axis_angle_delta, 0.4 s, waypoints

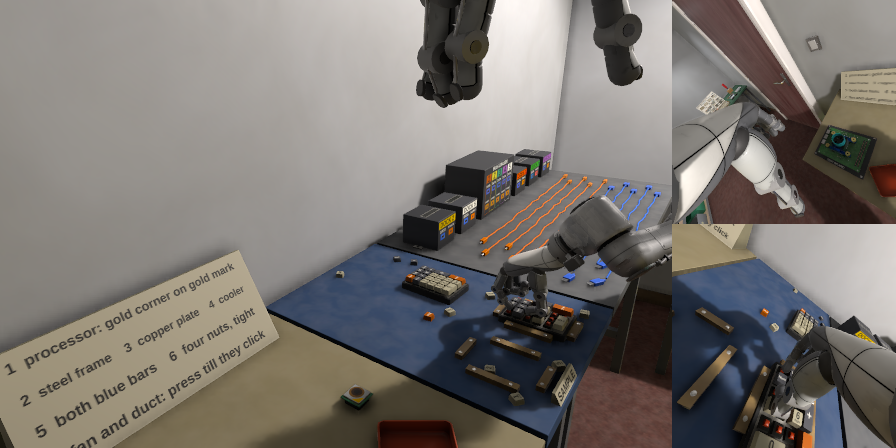R 295 -372 29, -1 0 -100, 49 -87 0, 12, tips 16 31 122, 18 70 124, 7 48 73, -11 45 65. L 673 48 521, 0 0 -100, -100 0 0, 104, tips 9 10 133, 25 -112 135, 6 -113 135, -11 -113 131. Base. Camera 874 288 542, -28 -89 -36, -95 32 -4

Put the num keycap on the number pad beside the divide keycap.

right position: 0.6 -0.7 1.6; rotation: -0.10 -0.19 -0.98 2.3; gripper: 1.2; thumb: 0.0 0.0 0.1; index: 0.0 0.0 0.0; middle: 0.0 -0.1 0.3; ring: 0.0 -0.1 0.3
left position: 0.0 0.0 0.0; rotation: -0.29 -0.89 -0.35 0.1
base: 0.0 0.0 0.0
